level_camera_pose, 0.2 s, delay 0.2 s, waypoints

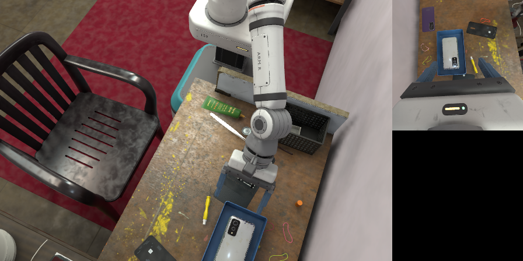R 112 805 187, -25 78 -57, -92 0 40, 100. Camera 984, 0 90 43, 100 -1 0
R528701297475578443408500540100

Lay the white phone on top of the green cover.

done
